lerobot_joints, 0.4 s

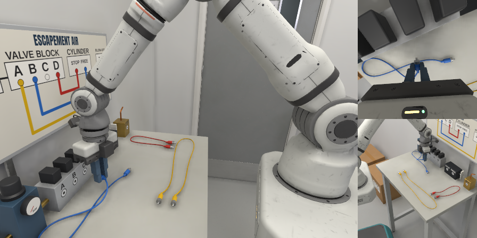R joints -15 41 101 0 38 20, 588 139 55, -1 -1 -100, -8 -100 1, 12. Torso joints 553. Base. Camera 219 510 418, 33 -88 -36, -93 -36 4
{"j1.pos": -14.8, "j2.pos": 41.2, "j3.pos": 101.3, "j4.pos": -0.3, "j5.pos": 37.9, "j6.pos": 19.6, "grip.pos": 11, "t1.pos": 552.8, "forward.pos": 0.0, "left.pos": 0.0, "turn_left.pos": 0.0}

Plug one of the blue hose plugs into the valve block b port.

{"j1.pos": -16.1, "j2.pos": 44.6, "j3.pos": 95.9, "j4.pos": 0.3, "j5.pos": 39.8, "j6.pos": 2.7, "grip.pos": 0, "t1.pos": 552.8, "forward.pos": 0.1, "left.pos": 0.0, "turn_left.pos": 0.0}
